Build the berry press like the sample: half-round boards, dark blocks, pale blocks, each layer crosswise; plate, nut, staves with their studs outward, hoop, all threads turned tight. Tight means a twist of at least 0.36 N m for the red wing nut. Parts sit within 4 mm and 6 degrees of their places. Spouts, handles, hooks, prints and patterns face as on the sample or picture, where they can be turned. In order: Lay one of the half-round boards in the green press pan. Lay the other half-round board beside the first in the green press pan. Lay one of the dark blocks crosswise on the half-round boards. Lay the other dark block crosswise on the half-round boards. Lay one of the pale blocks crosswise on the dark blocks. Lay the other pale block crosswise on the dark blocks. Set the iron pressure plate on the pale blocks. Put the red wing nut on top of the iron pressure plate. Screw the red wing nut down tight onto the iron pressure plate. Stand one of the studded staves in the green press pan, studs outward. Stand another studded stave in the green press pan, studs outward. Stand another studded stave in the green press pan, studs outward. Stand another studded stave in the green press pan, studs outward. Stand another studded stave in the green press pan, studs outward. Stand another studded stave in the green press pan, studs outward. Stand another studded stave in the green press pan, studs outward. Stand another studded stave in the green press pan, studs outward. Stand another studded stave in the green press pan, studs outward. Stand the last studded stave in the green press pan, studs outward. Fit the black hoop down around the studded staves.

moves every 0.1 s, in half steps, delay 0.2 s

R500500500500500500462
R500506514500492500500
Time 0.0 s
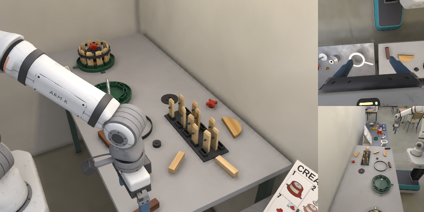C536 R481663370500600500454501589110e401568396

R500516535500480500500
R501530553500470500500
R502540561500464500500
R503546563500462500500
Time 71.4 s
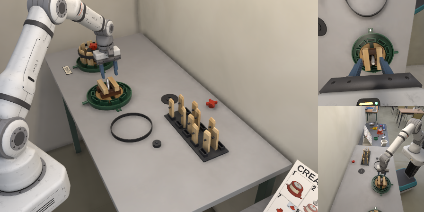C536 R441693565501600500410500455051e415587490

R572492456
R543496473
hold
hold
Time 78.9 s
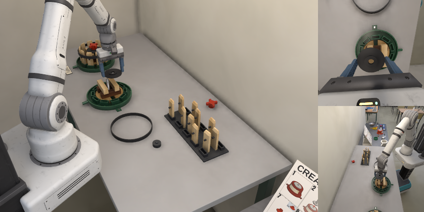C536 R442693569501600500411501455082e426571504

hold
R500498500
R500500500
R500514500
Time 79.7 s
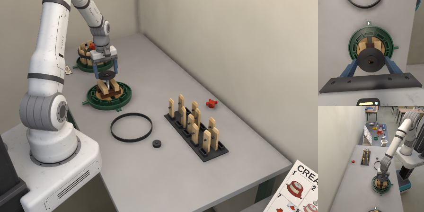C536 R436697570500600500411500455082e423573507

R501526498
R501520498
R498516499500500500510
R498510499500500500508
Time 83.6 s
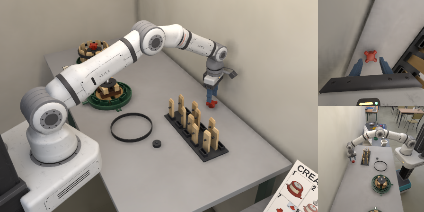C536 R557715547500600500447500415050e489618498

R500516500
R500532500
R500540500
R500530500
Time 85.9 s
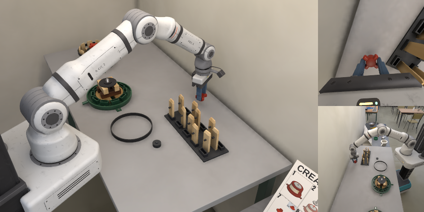C536 R542714550500600500447501416036e481606500

R389474521
R389476521
R392476520499500502500
R392476520
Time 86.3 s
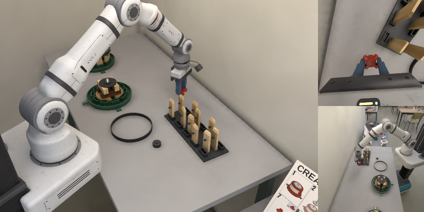C536 R519709554501600500446501416036e469593502

R392474520
R389474521
R389476521
R390476522
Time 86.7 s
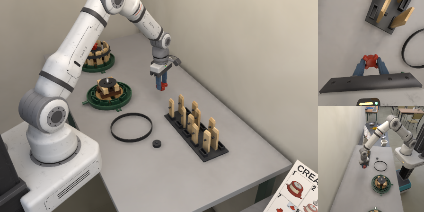C536 R500705558501600500446500416036e456583504

R392476520
R392476520
R390476519
R390476519
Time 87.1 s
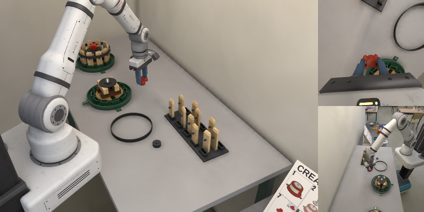C536 R475700563501600500446501416036e444577504

R390478519
R392480520
R404488519
R421494516
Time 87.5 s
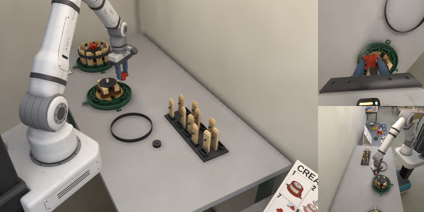C536 R452695567501600500446501416036e431572504

R454498508
R483498504
hold
R502500501
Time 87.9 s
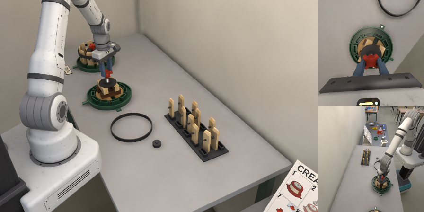C536 R437694570500600500446500416036e423571505

R500500500500502500500
hold
R500506500
R500520500
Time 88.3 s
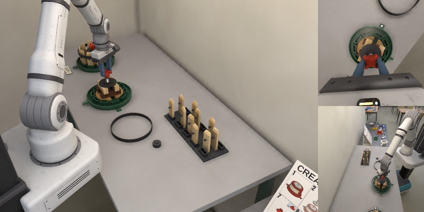C536 R436694570500600500445500416036e423571505

R499528502
R500524500
R502512501500524500500
R500504500500566500500
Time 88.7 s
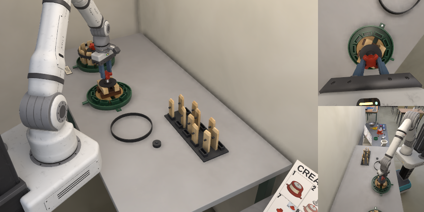C536 R436697570500600500445500416036e423573507

R500500500501598498500
R500498500501612498500
R500494500500590500500
R500488500500546500500
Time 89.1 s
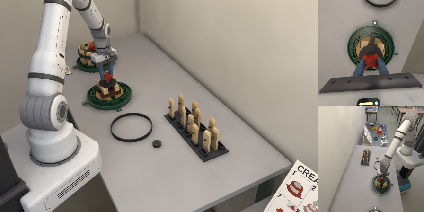C536 R436699570500600500418500443036e424573507

R500486500
hold
hold
R500486500500500500526
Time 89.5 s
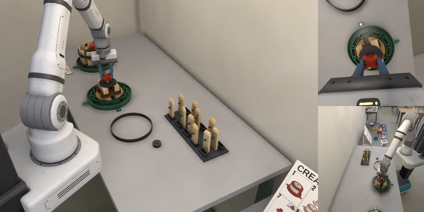C536 R436699570500600500402500480036e424573507

hold
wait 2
R499498497
hold
hold
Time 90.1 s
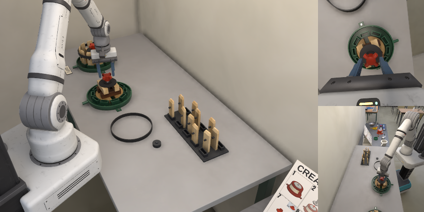C536 R436697570500600501402500480054e424572506

hold
R504504500
R514510500
R517512514500496500500
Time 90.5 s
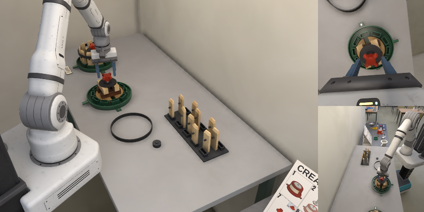C536 R436697570500600501402500480062e424572507

R509508537500488500500
R508504553500480500500
R524502551501476498500
R544500531501476498500
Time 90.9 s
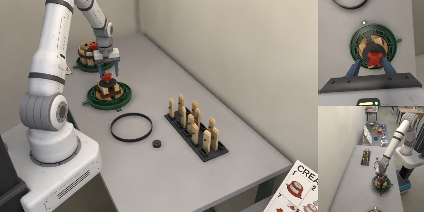C536 R439699573500600500403500476062e425575509

R551500509500476500500
R547500490500476500500
R537500472500476500500
R521500456500476500500
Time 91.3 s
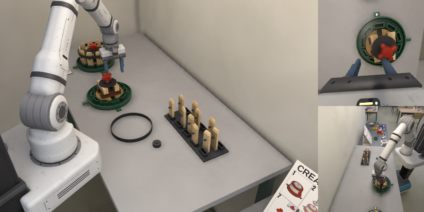C536 R446699580500600500408500460062e429580513

R504500450500476500500
R483500453500476500500
R462498463501476498500
R447500482500476500500
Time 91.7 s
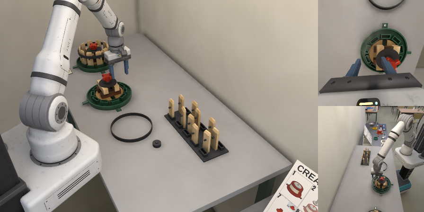C536 R450699573500600500416500445061e431577509

R441500507500476500500
R445502529500476500500
R451502542500476500500
R466500549499478502500
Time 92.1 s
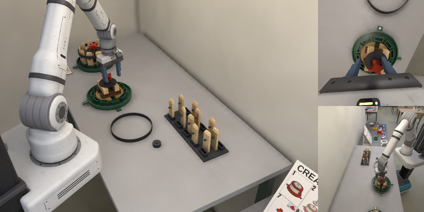C536 R441699569500600501427501432061e427574507

R487500556499478502500
R513502554500476500500
R533502545500476500500
R543500525500476500500
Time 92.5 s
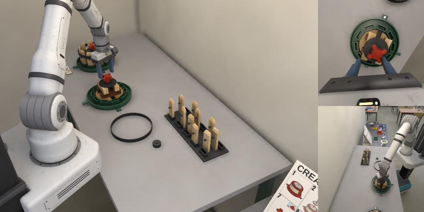C536 R434699579500600500439500421062e423578512

R547500502502478501500
R544500481503478499500
R536500466501476498500
R519500455500476500500
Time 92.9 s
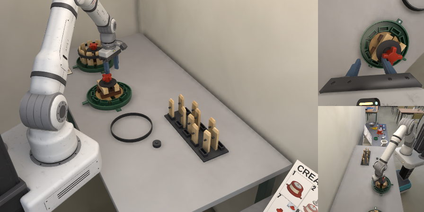C536 R442700584500600500453500412062e427582515

R495500449500476500500
R471500453500476500500
R451500466498476499500
R440500485498476499500
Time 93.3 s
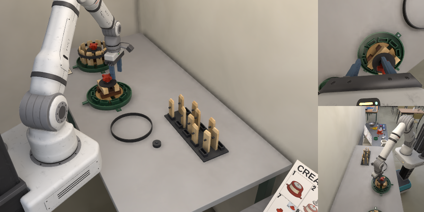C536 R446700577500600501468501405061e429578511

R438500500500476500500
R443500518500476500500
R454500537499476502500
R472502551499476502500
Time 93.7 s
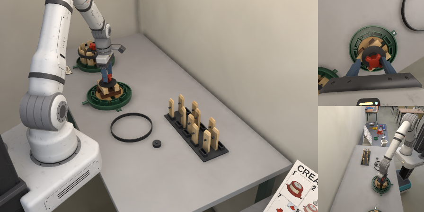C536 R435700573501600500485501401062e423575509

R493502555500478500500
R516500546502478501500
R534500532502476501500
R546500513502476501500
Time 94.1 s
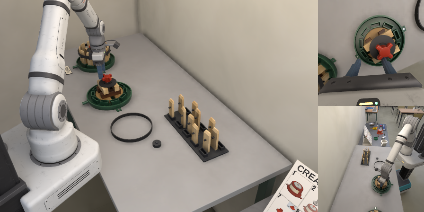C536 R429700581500600500502500400062e420579514

R549502498500476500500
R539500492500482500500
R522500495500490500500
hold
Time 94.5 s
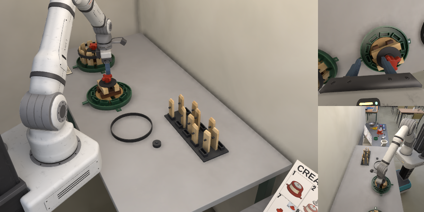C536 R437701585500600500518500402062e424582516

hold
hold
R505500477500488500500
R508500455500478500500
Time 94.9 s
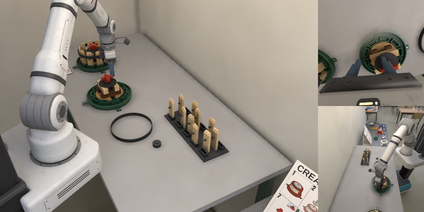C536 R440701584500600500523500403062e426582516

R496500440500472500500
R476498444500470500500
R456500455500470500500
R445500467498470499500
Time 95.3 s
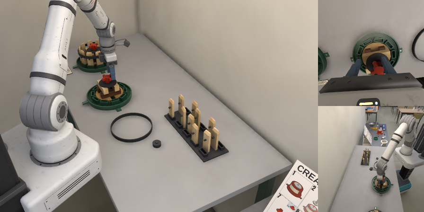C536 R440701576500600500537501407061e426578512

R442500484498472499500
R440500504500472500500
R449500524500472500500
R463502538500472500500
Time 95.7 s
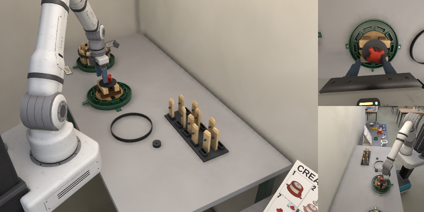C536 R429701571501600500556500417062e421574509

R488502545499470502500
R507502540499472502500
R504500534502482501500
R494498527
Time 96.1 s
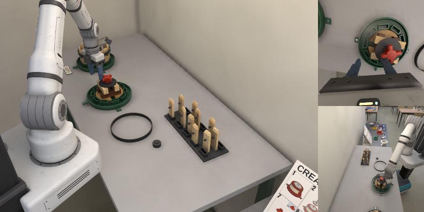C536 R423701577501600500570499428062e417577512

R511500531
R544500535
R568502516
R572500487
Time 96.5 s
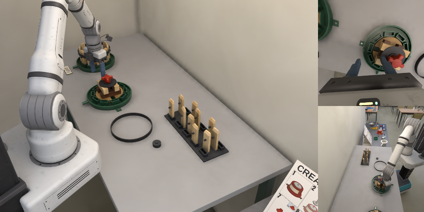C536 R425701584500600500575500434062e418580515

R561498454
R541496436
R507498431
R479498436
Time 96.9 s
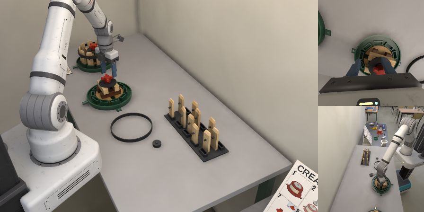C536 R437701582500600500575500434062e425581515

R476500460498500499500
hold
R500500500
hold
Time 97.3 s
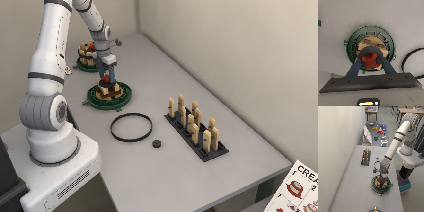C536 R436701570500600501575500434062e424574509

R498498499500496500500
R500498500500480500500
R501498503500466500500
R501498503500472500500
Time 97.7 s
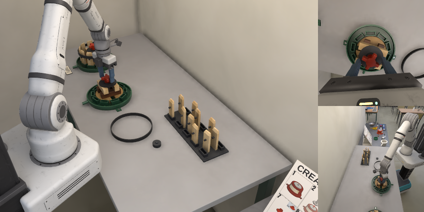C536 R436701570500600500577500436062e424574509

hold
hold
R500500500500500500463
hold
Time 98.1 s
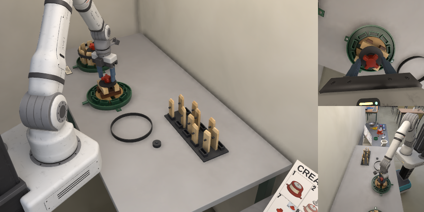C536 R436701570500600500586500448062e424574509

hold
R500500500
hold
hold
R500500500
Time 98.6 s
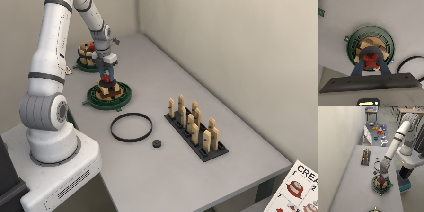C536 R436701570500600500586500448043e424575509

hold
R500500500500504500500
R500500500500530500500
R500500500500560500500
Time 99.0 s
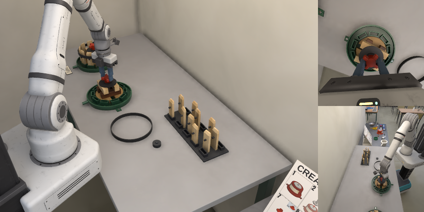C536 R436701570500600500586500448036e424575509

R500500500500576500500
R500500500500578500500
R500500500500578500500
R500500500500574500500
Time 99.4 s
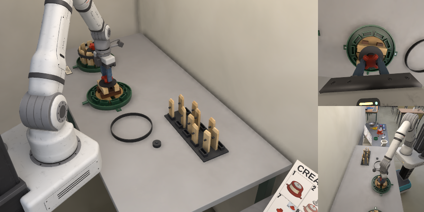C536 R436701570500600500558500419036e424575509

R500500500500550500500
hold
hold
hold
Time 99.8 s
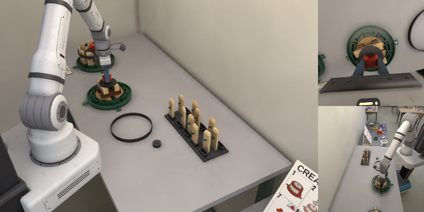C536 R436701570500600500521500402036e424575509

R500500500500516500500
R500500500500524500500
R500500500500522500500
hold
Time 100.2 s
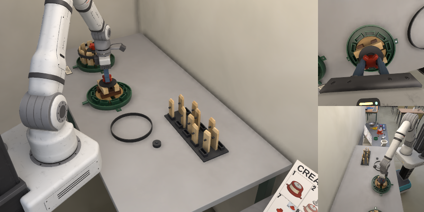C536 R436701570500600500516500401035e424575509

hold
R500500500500506500515
hold
R500500500
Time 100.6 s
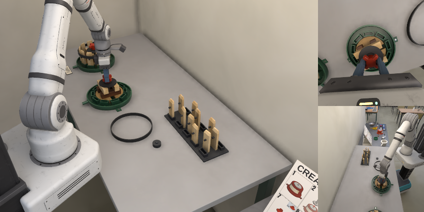C536 R436701570500600500511500401035e424575509

hold
R500494500
R501470498500502500500
R508448495500504500473
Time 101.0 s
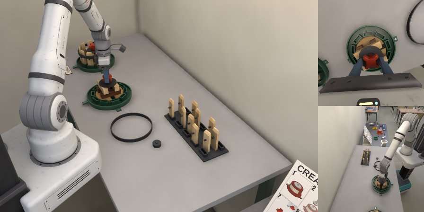C536 R436701570500600500509500400050e424575509

R536454478500516500500
R564478460500530500500
R582496451500538500500
R583500449500538500500
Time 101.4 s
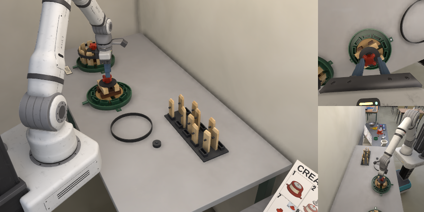C536 R441693568500600500502500400035e425571504

R581502448498538499500
R583504449498538499500
R583506449498538499500
R582506451501538498500
